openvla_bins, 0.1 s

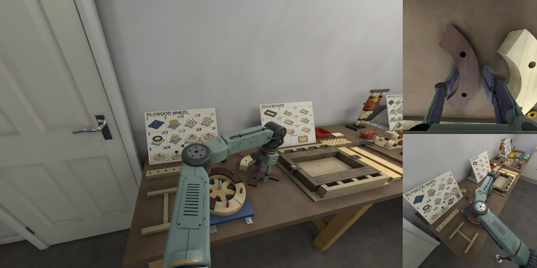R 307 203 688, 0 87 49, -25 -47 84, 55. Base. Camera 534, 0 -87 -49

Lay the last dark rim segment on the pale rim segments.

128 128 128 128 128 128 64 128 128 128
